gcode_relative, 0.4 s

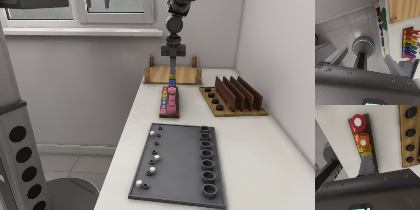R 484 -404 143, 0 0 -100, 47 -88 0, 0. L 458 10 417, 0 0 -100, 0 -100 0, 110. Camera -478 -911 473, 77 47 -42, 52 -85 0

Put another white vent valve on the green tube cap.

T1 G91 G1 X-42.7 Y-18.3 Z19.8 A0.0 B0.0 C0.0 S31.0
T2 G91 G1 X-0.1 Y-0.3 Z0.0
